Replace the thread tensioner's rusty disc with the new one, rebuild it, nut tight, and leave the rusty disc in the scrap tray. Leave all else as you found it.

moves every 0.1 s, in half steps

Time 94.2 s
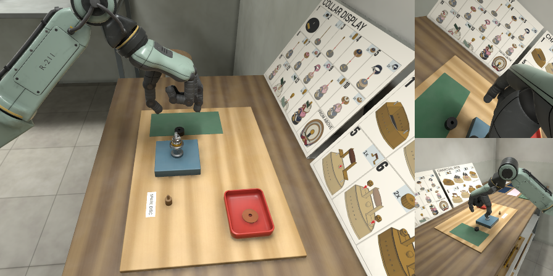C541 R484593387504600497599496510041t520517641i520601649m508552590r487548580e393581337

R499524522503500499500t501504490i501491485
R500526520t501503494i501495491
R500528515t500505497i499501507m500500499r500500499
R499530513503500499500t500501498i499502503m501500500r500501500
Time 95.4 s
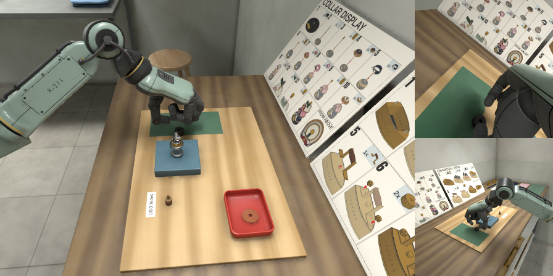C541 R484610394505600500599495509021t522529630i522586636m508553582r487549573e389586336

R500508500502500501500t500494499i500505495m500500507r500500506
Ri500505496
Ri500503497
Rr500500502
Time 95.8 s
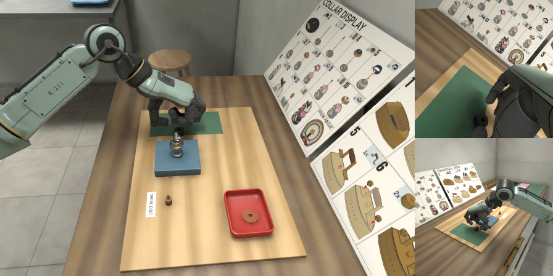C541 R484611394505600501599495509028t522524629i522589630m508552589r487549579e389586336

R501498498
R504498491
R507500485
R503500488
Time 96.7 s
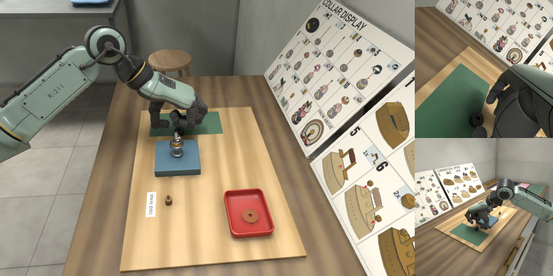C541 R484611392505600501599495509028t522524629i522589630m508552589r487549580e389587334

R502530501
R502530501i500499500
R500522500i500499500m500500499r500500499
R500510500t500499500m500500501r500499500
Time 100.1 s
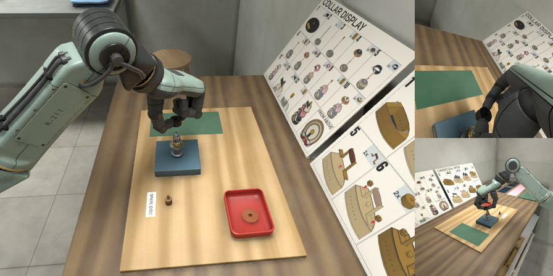C541 R486594373504600503570495572009t523536629i524573631m508554576r486551567e400586317

R501500474500484500500
R500500491
R500500500499500502500
hold
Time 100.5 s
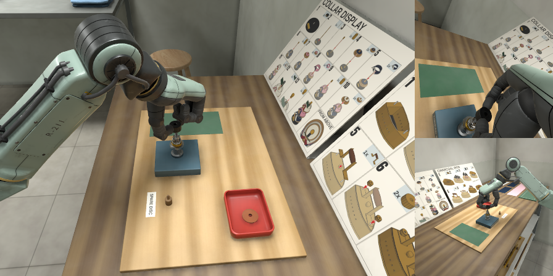C541 R486594368503600504562495578009t523536629i524573631m508554576r486551567e402586314

hold
R502508501
R504516502
R502518501
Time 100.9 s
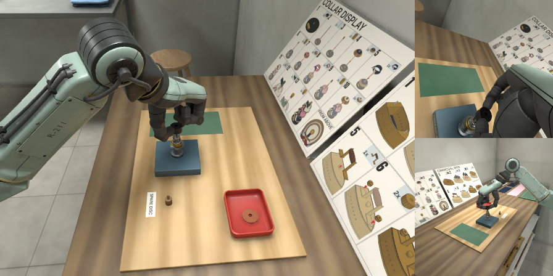C541 R486595368503600504562495578009t523536629i524573631m508554576r486551567e401586314

R500516500
hold
hold
R502502501
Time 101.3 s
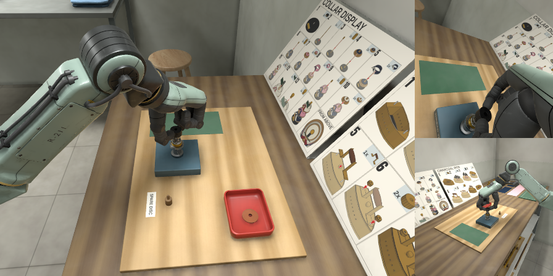C541 R486598368503600504562495578009t523536629i524573631m508554576r486551567e401587314

hold
R502502501500504500500
R500502500500530500500
R501502498500556500500
R501502498500568500500
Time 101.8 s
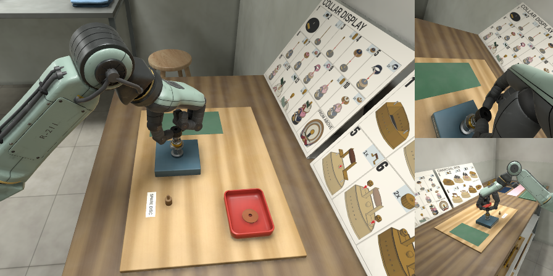C541 R486598368504600503578495563009t523536629i524573630m508554576r486551567e397589316

R501502498500572500500
R499502497498572499500
R499502497498566499500
R501502498498542499500
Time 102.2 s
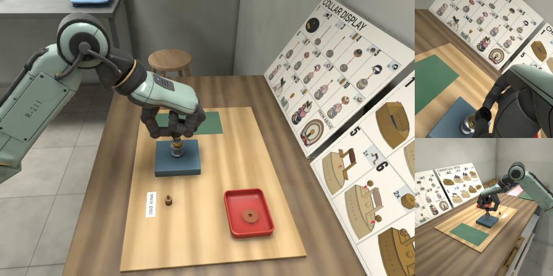C541 R486598367505600501599495516009t523536629i524573630m508554576r486551567e392591323

hold
R503502499500502500500
hold
Rt501507497i501493497
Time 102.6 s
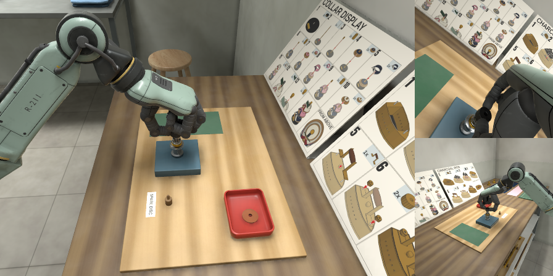C541 R486598367505600501599495510009t523536629i524573630m508554576r486551567e392591324

Rt500502499i500497499
R501500498t500499500i500501500
hold
R498498499t500499500
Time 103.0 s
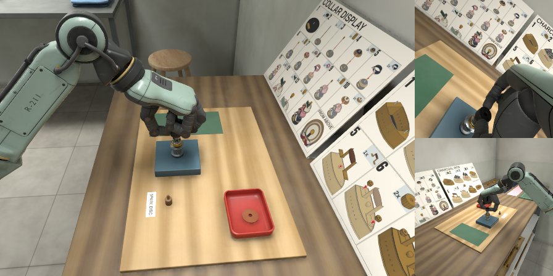C541 R486598367505600501599495510010t523535629i524575631m508554576r486551567e392591324

R496496500t500499500i500501500
R494496499t500496500i500503499
R494496499t500493500i499508499m500499504r500499504
R494496499t499491500i498512499m500499507r500499506
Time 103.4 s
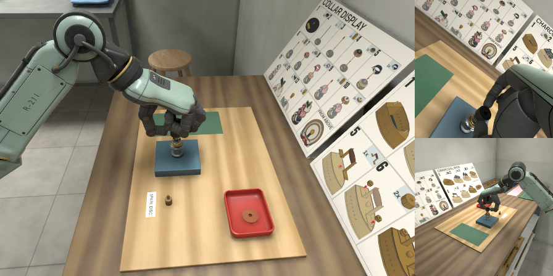C541 R485597367505600501599495509015t523532629i524578631m508554576r487551567e391591324

R494496499t499491502i498513499m500500507r500499507
R496498500t496491508i498510505m500500507r500499507
R496498500t496490513i498506510m500499506r500499506
R493496501t498490515i498508516m500499505r500499504
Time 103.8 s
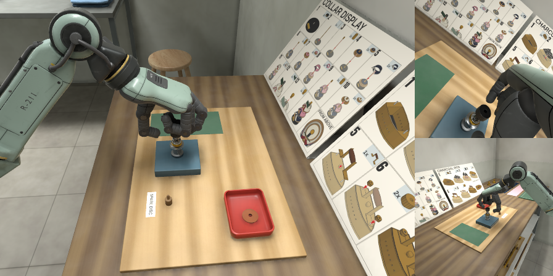C541 R484597367505600501599495509034t520520635i521593634m508553585r487549576e391591324

Rt502490511i499505513
R496496500t503491506i500509508
R496496500t502491502i500510503
R496496500t502490501i500511501
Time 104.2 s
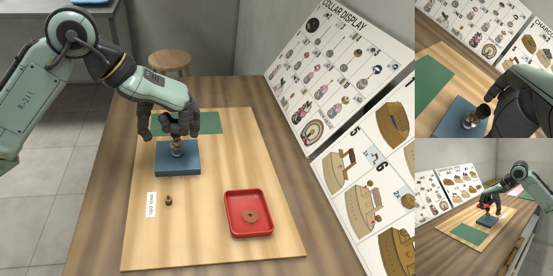C541 R482596367505600501599495509055t521505649i520607650m508552589r487549579e391592324

R493498501t501493500r500500501
R493498501t498497500
R496496500
R496496500
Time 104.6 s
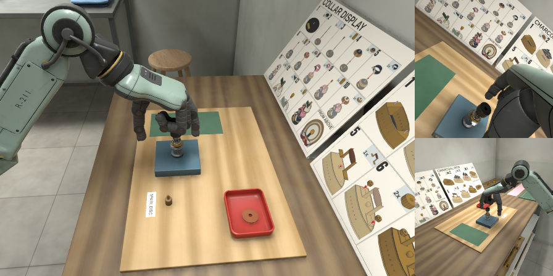C541 R481595367505600501599495509065t521498649i520613650m508552589r487549580e390592324

R496496500
R494498499
R493498501
R495498502
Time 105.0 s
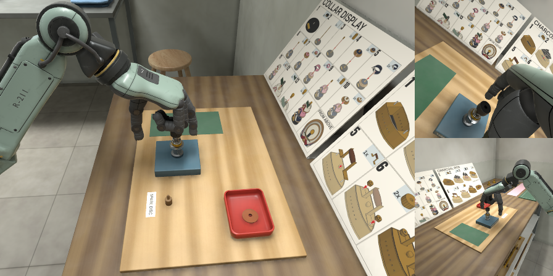C541 R480595367505600501599495509065t520498649i520613650m508552589r487549580e390592324

R496496500
R496496500
R496498500
R494498499
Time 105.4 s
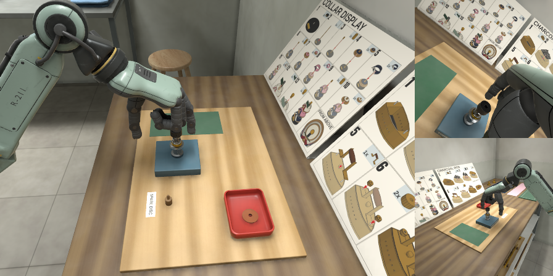C541 R479594368505600501599495510065t520499649i520613650m508552589r487549580e389592325

hold
hold
hold
R487500499
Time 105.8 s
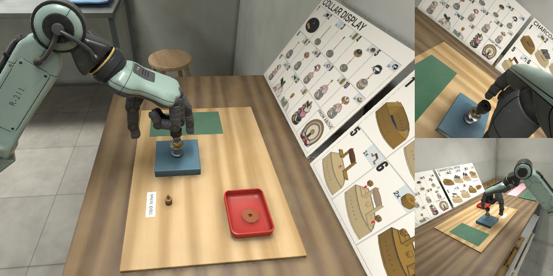C541 R478594368505600501599495510065t520499649i520613650m508552589r487549580e389593325

R476500495
R478500485
R483498475
R479500475
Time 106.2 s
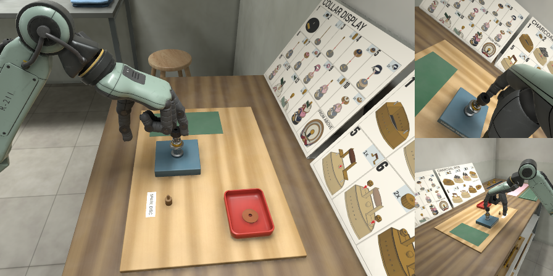C541 R474594364506600501599494509067t520499649i519617649m508552589r487549580e387595323

R471500487i500495501
R470500504i500494501
R472500518
R482500529i502496501
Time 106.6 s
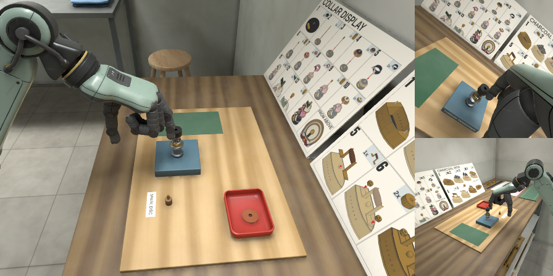C541 R468594364506600501599494509064t520498649i517611650m508552589r487549580e383598323

R494502537i503499500
R508502535i503503500
R520500527i501504500
R529500513i501507499
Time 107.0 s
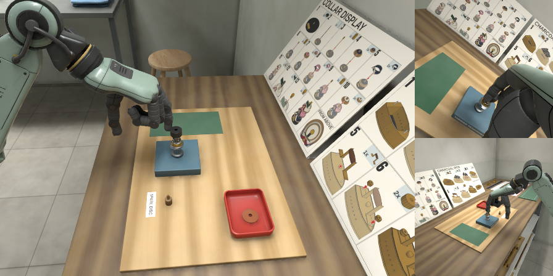C541 R469594371505600500599495510062t520498649i521608651m508552589r487549580e384596326

R534500498i500506499
R528500482i499505499
R520500472i498504499
R507500466
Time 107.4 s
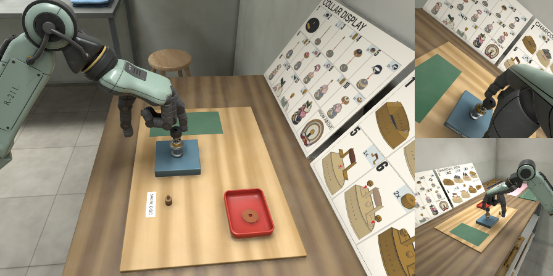C541 R474594369505600500599495510066t520498649i522616650m508552589r487549580e387594325

R492500465i498499500
R479500475i498497501
R471500487i499496501
R470500504i500495501
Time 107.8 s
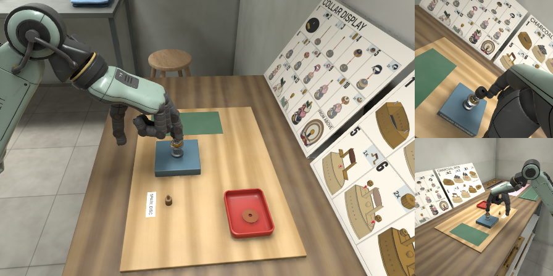C541 R472594363505600501599495509067t520498649i518617649m508552589r487549580e385597322

R472500518
R482500529i502496501
R494500537i503498500
R509502537i504502500
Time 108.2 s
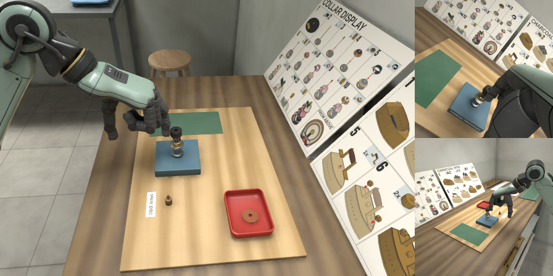C541 R467594367506600501599494509063t520498649i519609651m508552589r487549580e383598324

R522502528i502504500
R530500512i501507499
R532500497i500507499
R528500482
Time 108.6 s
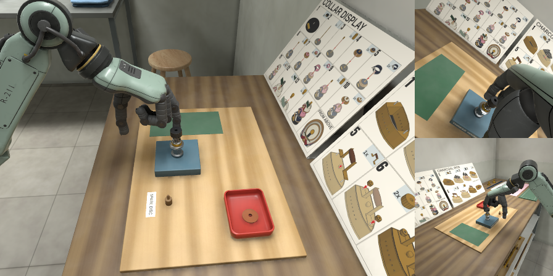C541 R471594371505600500599495510064t520498649i521611650m508552589r487549580e386594326

R520500472i499504499
R507500466i498501499
R492500465i498499500
R479500475i498497501
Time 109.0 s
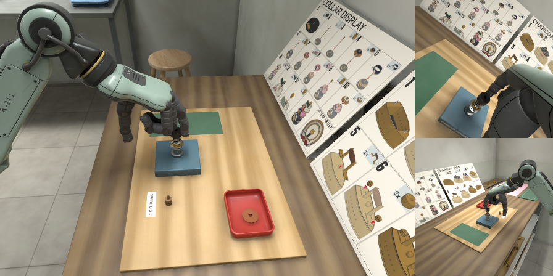C541 R474595364505600501599495510067t520499649i520618649m508552589r487549580e386596323

R471500487i499496501
R470500504i500495501
R472500518i501495501
R482500529i502496501
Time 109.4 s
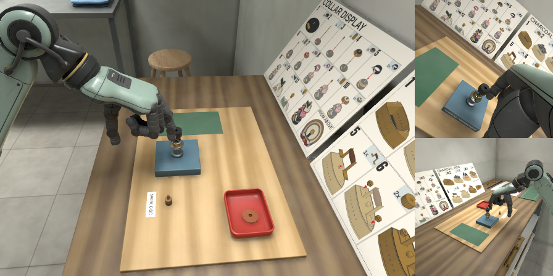C541 R468595364506600501599494509065t520499649i517613650m508552589r487549580e383598322

R494500537
R509502537i503502500
R522502528i502504500
R530500512i501507499
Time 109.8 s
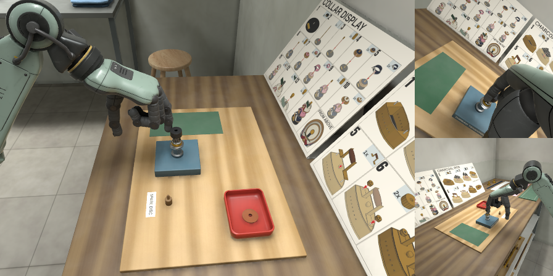C541 R469595371505600500599495509062t520498649i520608651m508552589r487549580e384596326

R532500497i500507499
R528500482
R522500473i499504499
R507500466i498501499
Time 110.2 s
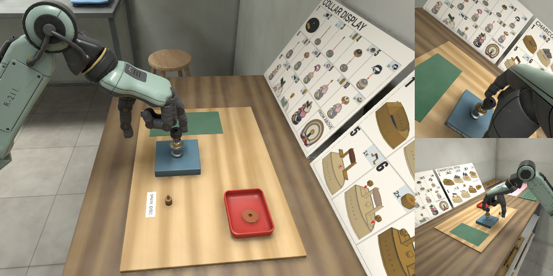C541 R475595368505600500599495510067t520498649i521617650m508552589r487549580e387594325

R497500468i498499500
R510500493i498497500
R526500521i499496501
R523500522
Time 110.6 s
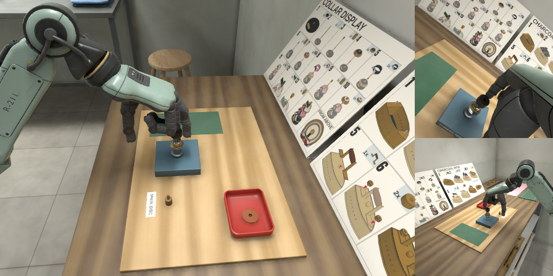C541 R477595366505600501599495510066t520498649i519615649m508552589r487549580e388594324

Ri501498501
Ri501499500
R498498499
R497500501
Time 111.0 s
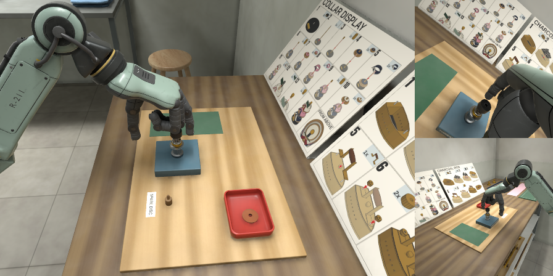C541 R478595367505600501599495509065t520499649i520613650m508552589r487549580e389593324

R487500499
R478498494
R479498484
R483498475
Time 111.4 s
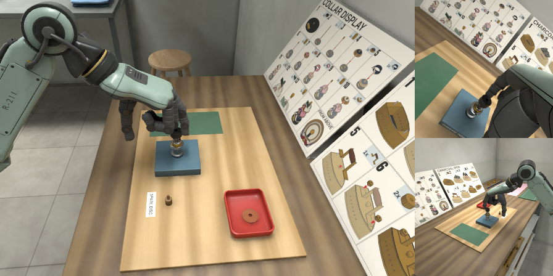C541 R475595366506600501599494510067t520499649i520616649m508552589r487549580e387595324

R479500475
R471500487i500495501
R470500504i500495501
R470502517i500495501
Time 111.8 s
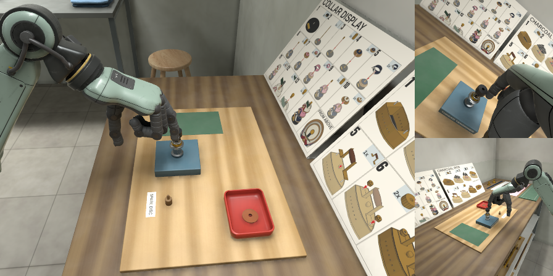C541 R470595362506600501599494509066t520499649i519614649m508552589r487549580e384598322

R480502528i501497501
R493500534i502499501
R508500535i503502500
R520500527i502503500
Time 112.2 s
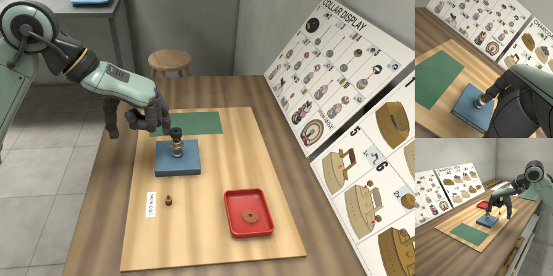C541 R467595368505600500599495509063t520499649i519609651m508552589r487549580e383597325

R528500515i501506499
R532500502i500507499
R529500485i499506499
R522500473
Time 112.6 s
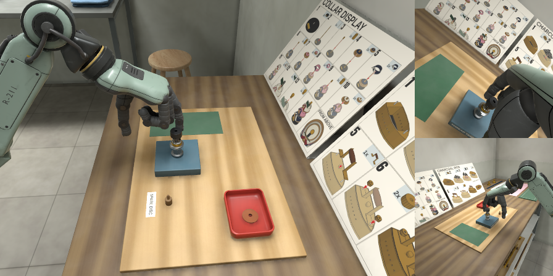C541 R473595371505600500599495510065t520499649i521612650m508552589r487549580e386594326

R509500467i498502499
R496500465i497499500
R482500472i498497500
R473500483i499496500
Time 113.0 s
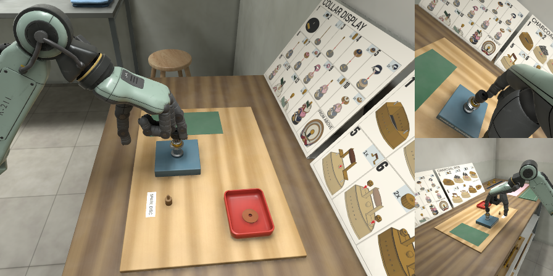C541 R474595364505600501599495510067t520499649i519617649m508552589r487549580e386597322

R470500499i500496500
R470500512i500496501
R477500525i501497501
R489500533
